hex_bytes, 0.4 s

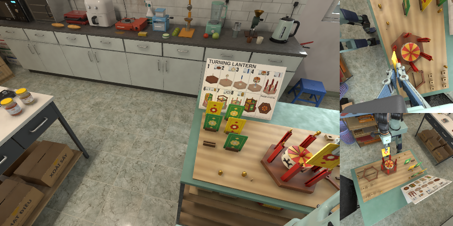R 511 431 276, -1 100 0, 24 0 97, 3. Base. Camera 720, 0 71 71, 100 0 0

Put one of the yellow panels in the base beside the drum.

7FD7FC87E800800800FF2800800800
